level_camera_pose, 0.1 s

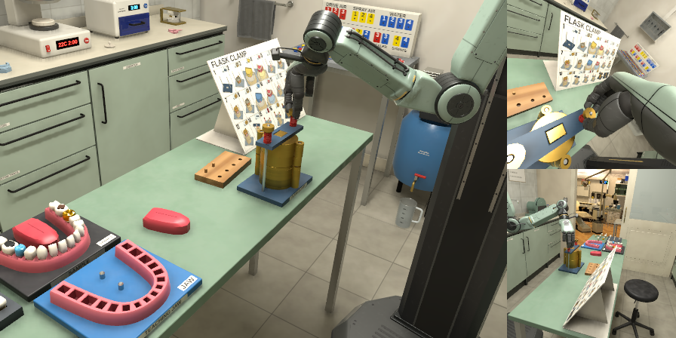R 135 434 1139, 0 100 0, -6 0 100, 20, tips 18 36 148, 32 73 150, 9 76 150, -13 52 67. Base. Camera 1489, 3 48 88, 100 -6 0
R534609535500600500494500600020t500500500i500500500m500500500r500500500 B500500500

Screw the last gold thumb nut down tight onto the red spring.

R534608535500600500494500600006t502510498i499496499m500495498
